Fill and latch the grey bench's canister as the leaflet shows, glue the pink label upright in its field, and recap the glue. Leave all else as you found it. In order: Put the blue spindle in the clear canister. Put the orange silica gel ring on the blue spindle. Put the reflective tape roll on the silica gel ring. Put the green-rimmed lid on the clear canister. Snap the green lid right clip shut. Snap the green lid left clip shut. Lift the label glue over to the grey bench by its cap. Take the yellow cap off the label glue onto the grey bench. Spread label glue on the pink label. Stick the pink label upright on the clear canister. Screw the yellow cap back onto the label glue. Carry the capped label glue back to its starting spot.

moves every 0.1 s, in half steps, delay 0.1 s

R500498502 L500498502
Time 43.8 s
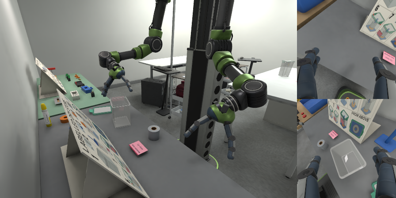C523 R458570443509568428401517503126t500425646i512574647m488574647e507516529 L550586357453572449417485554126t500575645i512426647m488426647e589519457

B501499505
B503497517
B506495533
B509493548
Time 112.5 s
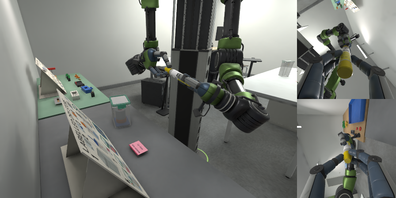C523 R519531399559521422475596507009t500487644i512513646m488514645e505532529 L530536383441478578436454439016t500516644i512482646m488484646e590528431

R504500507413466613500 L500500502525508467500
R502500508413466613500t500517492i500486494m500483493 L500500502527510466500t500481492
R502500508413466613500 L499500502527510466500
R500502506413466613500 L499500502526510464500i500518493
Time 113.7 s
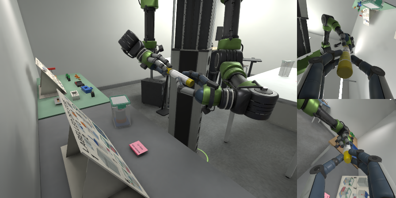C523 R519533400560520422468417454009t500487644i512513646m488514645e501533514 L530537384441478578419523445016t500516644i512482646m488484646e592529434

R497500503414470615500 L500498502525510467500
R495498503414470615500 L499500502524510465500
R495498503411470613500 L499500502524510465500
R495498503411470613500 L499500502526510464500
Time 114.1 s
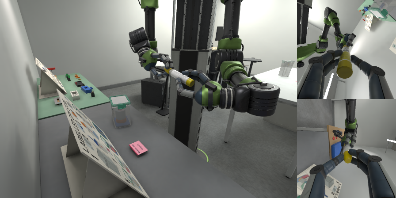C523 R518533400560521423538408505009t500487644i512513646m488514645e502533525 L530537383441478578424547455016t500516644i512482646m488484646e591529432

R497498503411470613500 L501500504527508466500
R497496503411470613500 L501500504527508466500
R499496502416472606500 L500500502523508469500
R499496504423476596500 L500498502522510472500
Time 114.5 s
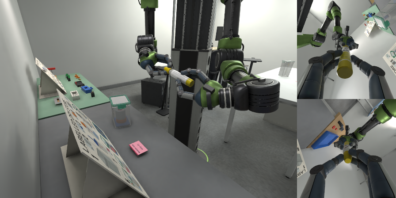C523 R518532400560522423577459549009t500487644i512513646m488514645e502531535 L530537384440478577433566467016t500516644i512482646m488484646e591528431

R497496505440482573500 L502500500515508478500
R494496510462490545500 L505500497
R491496513 L508502492504502493500
R488494518 L513502486
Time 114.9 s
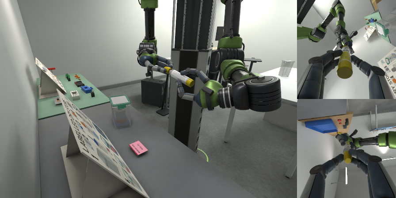C523 R517532400560522423579498561009t500487644i512513646m488514645e502530539 L530537383441478578438574474016t500516644i512482646m488484646e590528429

R488494519 L513504486
R490496517 L512502489
R493496512 L509502494
R496498507
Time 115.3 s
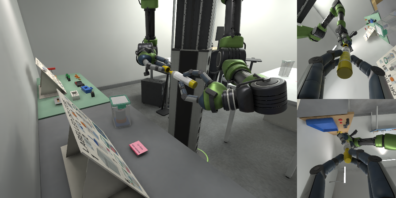C523 R515531403559521422579500561009t500487644i512513646m488514645e503529542 L532538381441478578439575474016t500516644i512482646m488484646e591527427

hold
hold
hold
R500498502515506480500
R500498502534512456500
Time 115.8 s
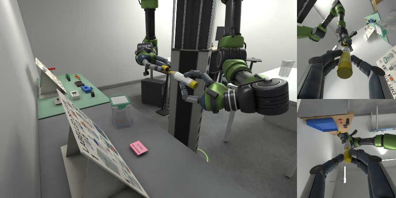C523 R515531403559521422579500561009t500487644i512513646m488514645e504529543 L532538380441478578439575474016t500516644i512482646m488484646e591527426

R500498502556520428500
R499498502572524409500
R499500502581528397500
R500498502584530392500
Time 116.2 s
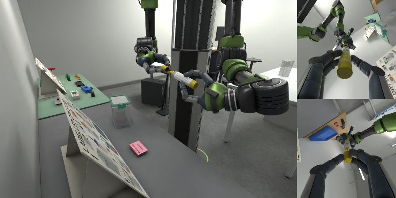C523 R515531403560520422573445541009t500487644i512513646m488514645e504531537 L532538380441478578439575474016t500516644i512482646m488484646e591527426

R501500504586530391500
R501498504588528391500
R501498504588528391500
R501498504588526391500
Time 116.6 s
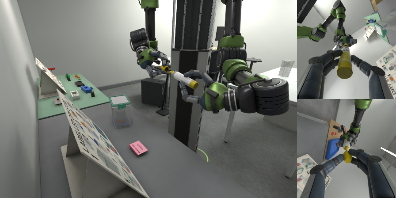C523 R515531403559520421527404496009t500487644i512513646m488514645e503533526 L532538380441478578439575474016t500516644i512482646m488484646e591527426

R501498504587526389500
R499498504585528390500
R499498502585528390500
R499500502585528390500
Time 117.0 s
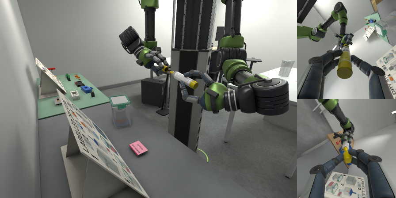C523 R515531403558521422473414457009t500487644i512513646m488514645e502533518 L532538380441478578439575474016t500516644i512482646m488484646e591527426

R499500502585528390500
R499500504585528390500 Lt500482492i500519492
R501498504585528390500
R501498504583528390500
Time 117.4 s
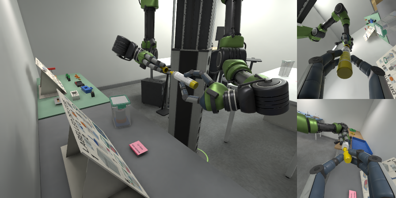C523 R515531403559521422427472438009t500487644i512513646m488514645e501533514 L532538380441478578439575474016t500516644i512482646m488484646e591527426

R500498502577526398500
R499502504567524413500
R492512508550518446500
R485526512538512478500
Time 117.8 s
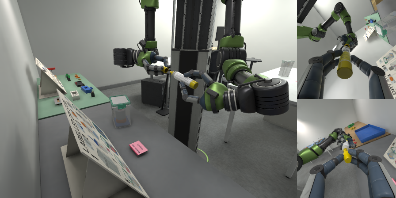C523 R515531403559522422422539451009t500487644i512513646m488514645e502533517 L532538380441478578439575474016t500516644i512483646m488484646e591527426

R476542512534508504500
R470558512535508516500
R466568511539510523500
R465572509543510524500
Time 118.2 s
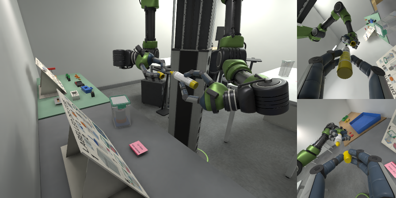C523 R511539405555537425420548464009t500487644i512513646m488514645e502533518 L532538380441478578439575474016t500516644i512483646m488484646e591527426

R467572506545512524500
R468572502545512524500
R469574502545514522500
R471574499545514522500
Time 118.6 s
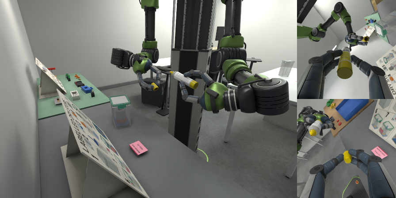C523 R505551405545560434412544481009t500487644i512513646m488514645e502533517 L532538380441478578439575474016t500516644i512483646m488484646e591527426

R471574499546516519500
R469574500546518519500
R469572502546520517500
R471572501544522518500
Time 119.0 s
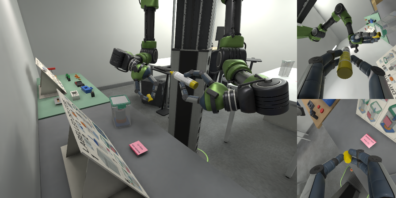C523 R500564405532579448407537499009t500487644i512513646m488514645e500533514 L532538380441478578439575474016t500516644i512483646m488484646e591527426

R471572501544522518500
R471574501544524518500
R471572501541526516500
R471574501541528516500
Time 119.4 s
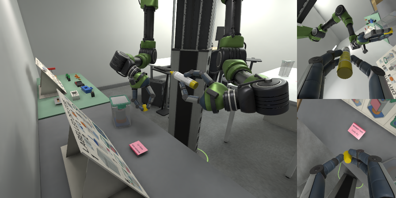C523 R495576406519592466405527519009t500487644i512513646m488514645e499533509 L532538380441478578439575474016t500516644i512483646m488484646e591527426

R469572502539528517500
R471572501539530517500
R471566501535528516500
R476560502530526513500
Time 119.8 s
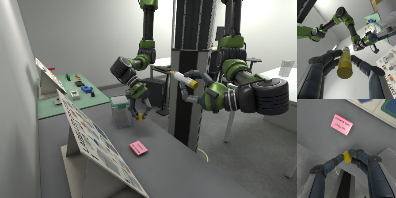C523 R490589406506599488409510540009t500487644i512513646m488514645e497532502 L532538380441478578439575474016t500516644i512483646m488484646e591527426

R482546501523522511500
R486534503517516508500
R492520502510510506500
hold
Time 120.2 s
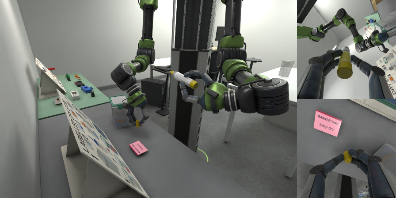C523 R487596406501600499413501550009t500487644i512513646m488514645e496531498 L532538380441478578439575474016t500516644i512483646m488484646e591527426

Lt500483493i500519491m500515494
hold
hold
R498514500499500502500
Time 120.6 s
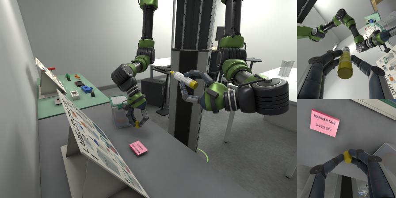C523 R487597406500600500414500550009t500487644i512513646m488514645e496531498 L532538380441478578439575474016t500516644i512483646m488484646e591527426

R498530500497500505500
R500546500498500507500
R500552500498500507500
R500550502
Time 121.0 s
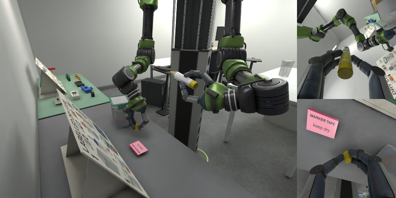C523 R487603406497600499414498550009t500487644i512513646m488514645e496531497 L532538380441478578439575474016t500516644i512483646m488484646e591527426

R499542502
R499530502
R500522502
hold
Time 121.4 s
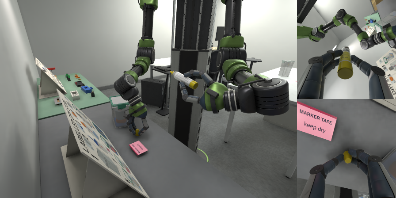C523 R487609406496600499414497551009t500487644i512513646m488514645e496531496 L532538380441478578439575474016t500516644i512483646m488485646e591527426

R500506502
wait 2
Rt500513494i500490496m500487494
Rt500504499i500497499m500495499
Rt500499500i500501500m500501500
Rt500498500i500502500m500502500
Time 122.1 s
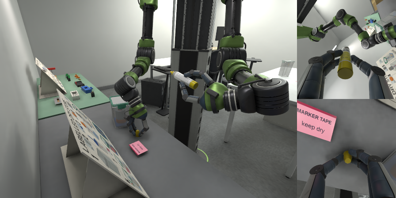C523 R487609406496600499414497551013t500485644i512515646m488516646e496531496 L532538380441478578439575474016t500516644i512483646m488485646e591527426

Rt500497500i500503500m500503500
Rt500496500i500504500m500504500
Rt500491500i500509500m500509500
Rt500493501m500507501
Rt500495501i500505500
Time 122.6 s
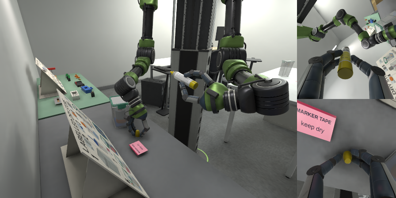C523 R487610406496600499414497551025t500479644i512520646m488521646e496531496 L532538380441478578439575474016t500516644i512483646m488484646e591527426

hold
L499498504498500500500
Rt500499500 L496500507493500506500
L493504514486500512500
L489510521478500518500
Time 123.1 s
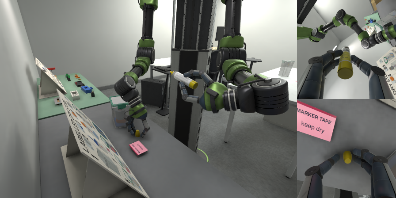C523 R487610406496600499414497551031t500475645i512524646m488524647e496531496 L532538381441479578437573472016t500516644i512483646m488484646e591527427

L485514529469498524500
L480516534464498530500
L478518536460498531500
L478518536460498531500
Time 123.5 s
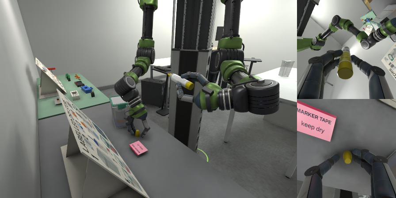C523 R487610406496600499414497551032t500475645i512524646m488524647e496531496 L530540385443484581429559462016t500516644i512483646m488484646e591528430

L480518536460498531500
L480518536461500533500
L481518538461500533500
L479518538458500531500
